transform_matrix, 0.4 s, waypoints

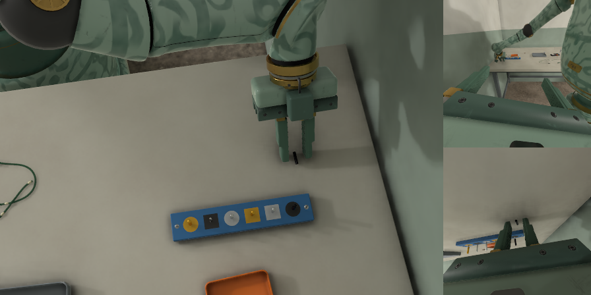R 476 -567 16, -7 -62 -78, 99 -11 0, 24. L 358 108 234, -7 -99 -8, -96 9 -26, 110. Camera 325 -744 658, 7 31 -95, 96 -27 -2
right matrix: 0.087 0.994 -0.069 0.476 0.779 -0.111 -0.617 -0.567 -0.621 0.000 -0.784 0.016; gripper: 0.024
left matrix: -0.262 -0.962 -0.073 0.358 -0.059 0.092 -0.994 0.108 0.963 -0.256 -0.081 0.234; gripper: 0.110

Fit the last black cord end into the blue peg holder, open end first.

right matrix: 0.088 0.994 -0.069 0.477 0.779 -0.111 -0.617 -0.567 -0.620 0.000 -0.784 0.013; gripper: 0.000
